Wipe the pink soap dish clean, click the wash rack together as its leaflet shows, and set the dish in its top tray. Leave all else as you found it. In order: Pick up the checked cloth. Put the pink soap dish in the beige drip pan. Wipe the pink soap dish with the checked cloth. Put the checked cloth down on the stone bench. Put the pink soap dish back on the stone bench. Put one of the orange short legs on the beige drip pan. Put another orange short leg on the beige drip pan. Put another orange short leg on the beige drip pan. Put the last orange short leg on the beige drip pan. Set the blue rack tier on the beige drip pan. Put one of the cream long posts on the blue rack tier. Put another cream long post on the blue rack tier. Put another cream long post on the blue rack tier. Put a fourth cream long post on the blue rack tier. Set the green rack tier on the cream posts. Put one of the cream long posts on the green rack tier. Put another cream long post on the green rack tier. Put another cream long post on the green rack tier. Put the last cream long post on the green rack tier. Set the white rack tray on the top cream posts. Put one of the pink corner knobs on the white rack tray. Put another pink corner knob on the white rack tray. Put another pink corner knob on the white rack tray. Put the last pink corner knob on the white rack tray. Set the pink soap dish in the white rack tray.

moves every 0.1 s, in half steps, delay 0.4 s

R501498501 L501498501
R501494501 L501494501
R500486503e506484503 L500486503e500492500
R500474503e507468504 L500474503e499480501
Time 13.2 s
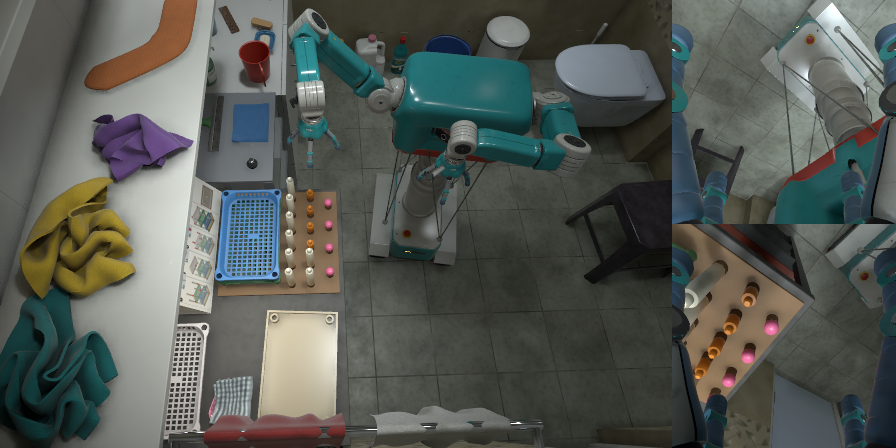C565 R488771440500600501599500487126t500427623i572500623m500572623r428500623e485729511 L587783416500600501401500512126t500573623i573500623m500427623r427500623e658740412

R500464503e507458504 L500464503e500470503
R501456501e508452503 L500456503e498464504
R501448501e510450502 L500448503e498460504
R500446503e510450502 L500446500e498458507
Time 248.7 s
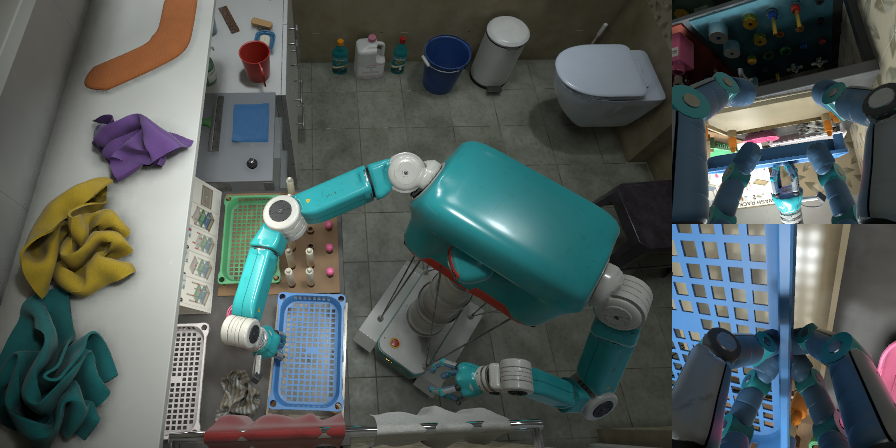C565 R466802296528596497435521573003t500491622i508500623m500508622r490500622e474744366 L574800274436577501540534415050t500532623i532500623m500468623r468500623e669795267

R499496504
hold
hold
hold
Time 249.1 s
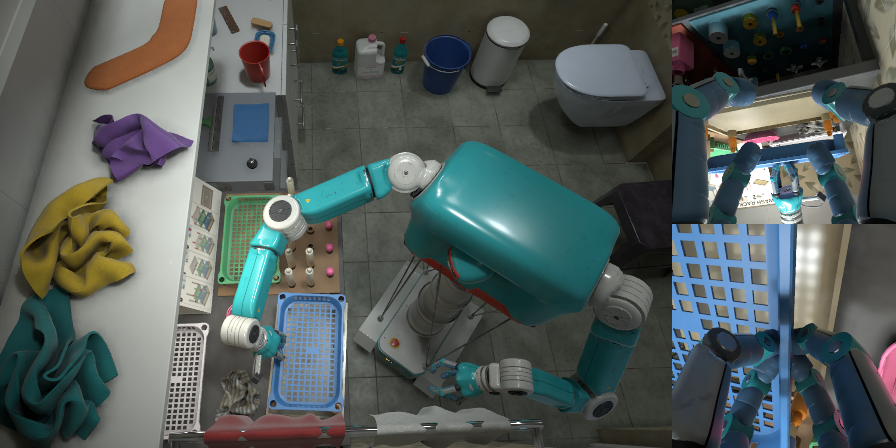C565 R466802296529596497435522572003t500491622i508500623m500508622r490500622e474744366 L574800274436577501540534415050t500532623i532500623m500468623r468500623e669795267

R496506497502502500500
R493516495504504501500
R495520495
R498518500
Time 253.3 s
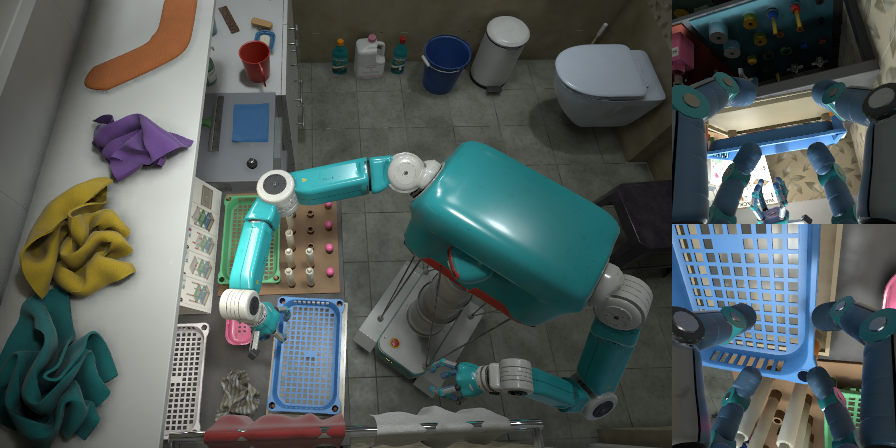C565 R467787311527596497439519577050t500468623i532500623m500532623r468500623e469735382 L574800274436577501540534415050t500532623i532500623m500468623r468500623e669796267

R514500601502508500500
R509514576502508500500
R505524547
R501518520
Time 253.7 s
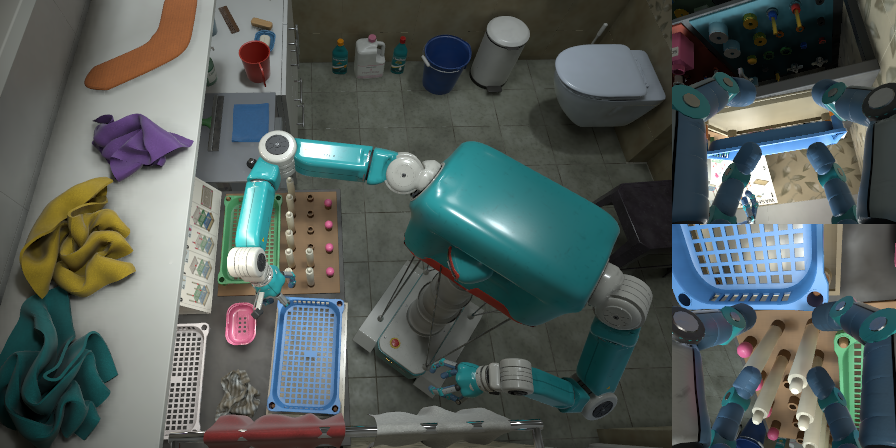C565 R469782333526597495444519581050t500468623i532500623m500532623r468500623e470727405 L574800275436577501540534415050t500532623i532500623m500468623r468500623e669796267

hold
R500498500
hold
hold
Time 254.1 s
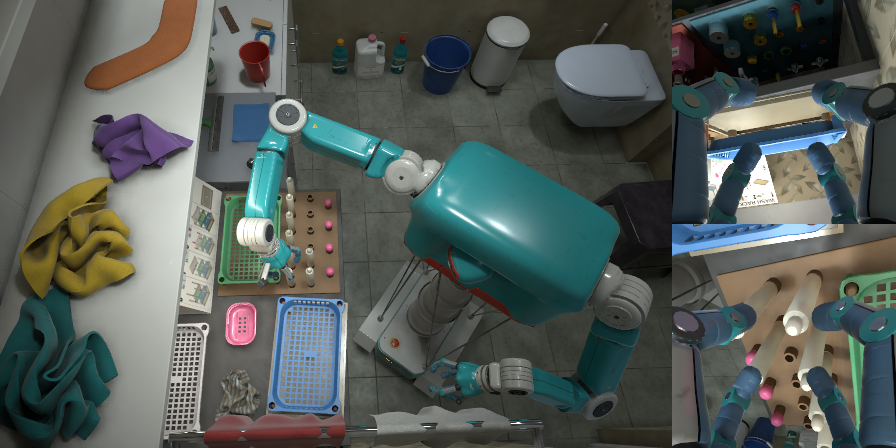C565 R471784349525597495449518584050t500468623i532500623m500532623r468500623e475719421 L574799275436577501540534415050t500532623i532500623m500468623r468500623e669796267

hold
hold
R500498498
hold
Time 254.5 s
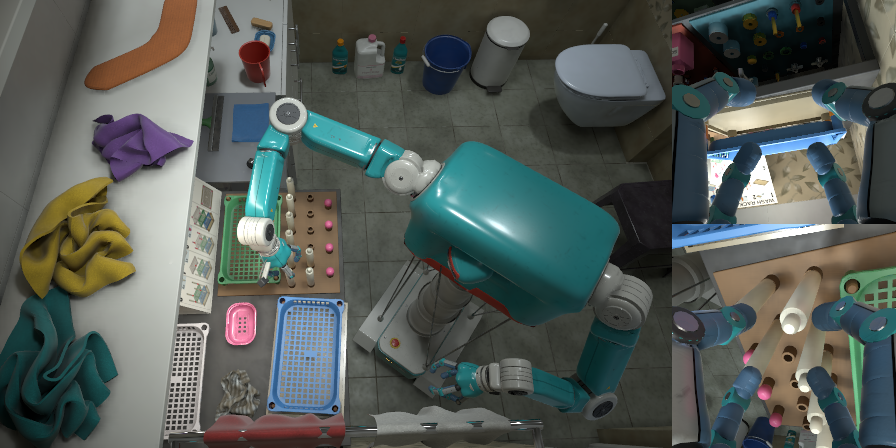C565 R471786350525597495448518584050t500468623i532500623m500532623r468500623e475719421 L574800274436577501540534415050t500532623i532500623m500468623r468500623e669796267

hold
R502498502
hold
R502510500t500508500i492500500m500493500r507500500
R504530499t500511500i489500500m500489500r511500500
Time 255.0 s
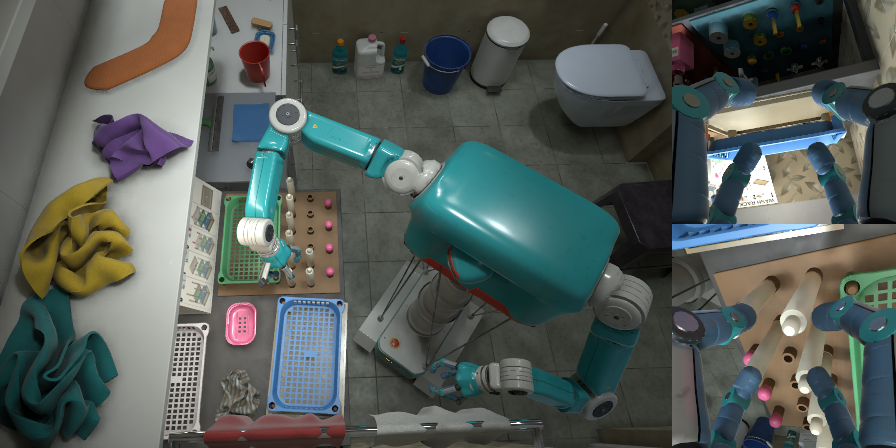C565 R471786350525597495448518584050t500468623i532500623m500532623r468500623e475720421 L574800274436577501540534415050t500532623i532500623m500468623r468500623e669796267

R504552499t500511500i489500500m500489500r511500500
R502572500t500512500i488500500m500489500r511500500
R500572500t500506500m500491500r508500500
R500554500t500504498i494500498m500495498r506500498
R500530502t500501500i497500500m500500501r503500500
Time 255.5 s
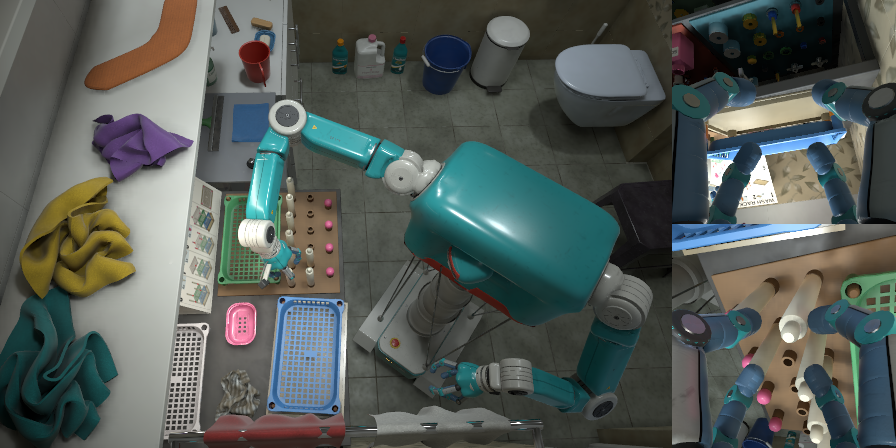C565 R472789349525597495448518584039t500474623i527500623m500527623r473500623e475721420 L574800274436577501540534415050t500532623i532500623m500468623r468500623e669796267

R502512502t500503499i497500499m500497499r503500499
Rt500507497i491500496m500491496r510500496
R500500500t500511495i485500492m500484492r516500492
Rt500511495i484500492m500484492r516500492
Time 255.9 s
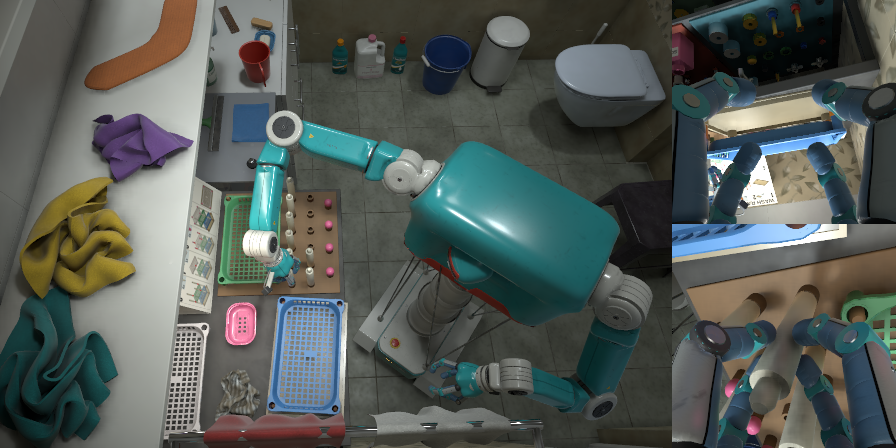C565 R472803349525597495448518584020t500484623i517500623m500517623r483500623e474728418 L574800274436577501540534415050t500532623i532500623m500468623r468500623e669796267

Ri485500493
hold
hold
R502468500
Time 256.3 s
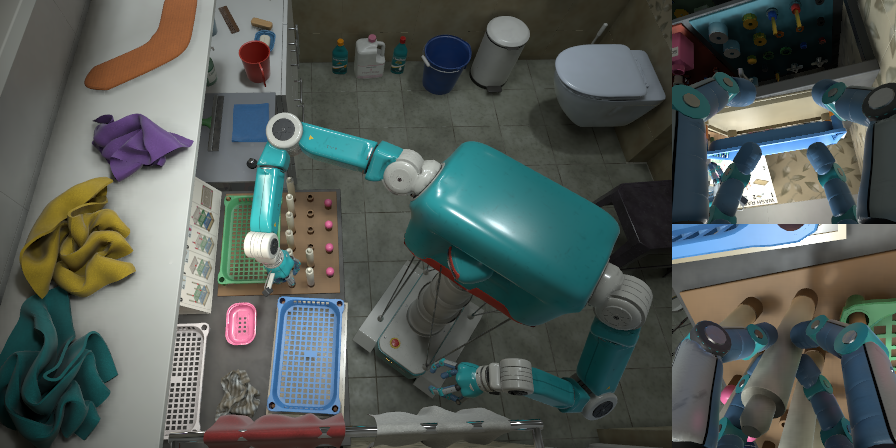C565 R472806349525597495448518584017t500485622i515500622m500516622r484500623e474729418 L574800274436577501540534415050t500532623i532500623m500468623r468500623e669796267

R501438496500504500500
R501422478500516500500
R500418458500528500500
R498420445500534500500
R498426441500534500500e489490464
R498436433502536502500
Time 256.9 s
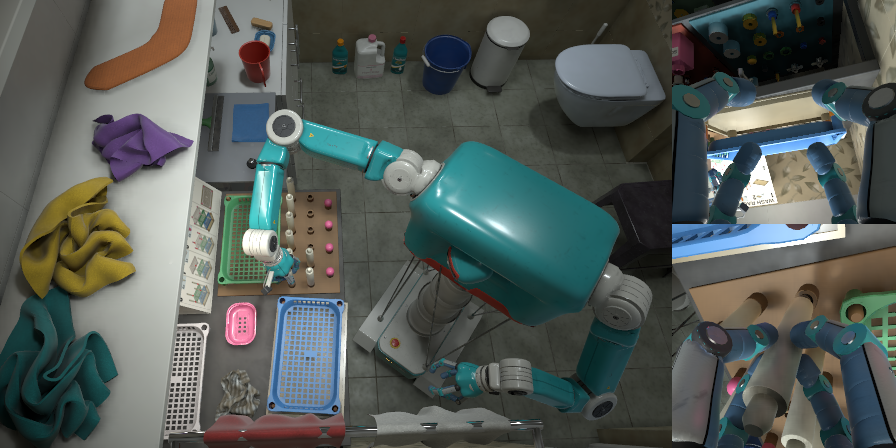C565 R472799349525597495449518584017t500486623i515500623m500516622r484500623e474726419 L574800274436577501540534415050t500532623i532500623m500468623r468500623e669796267

R498452429502536502500
R497470421500536500500
R496484415500536500500
R497492409500536500500
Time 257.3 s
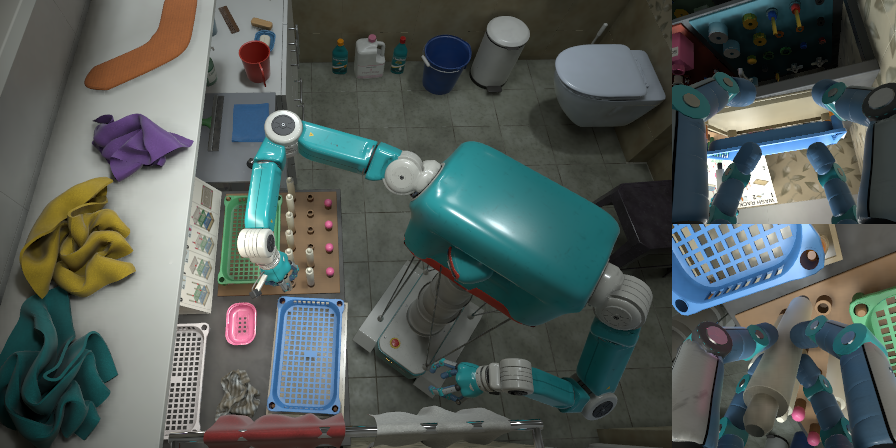C565 R471783337523597489470518594017t500486623i515500623m500516622r484500623e472723414 L574799274436577501540534415050t500532623i532500623m500468623r468500623e669796267

R497494407500536502500
R497496407502536502500
R499496409502536502500
R499496407500538502500
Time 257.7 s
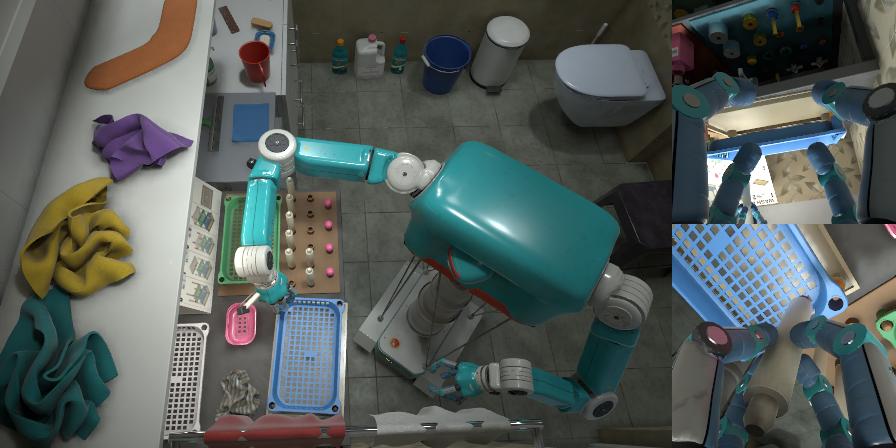C565 R470776320518597485497516599017t500486623i515500623m500516622r484500623e469726399 L574800274436577501540534415050t500532623i532500623m500468623r468500623e669795267

R497498407500538502500
R497502409500536500500
R499508411500536500500
R498518413500536502500
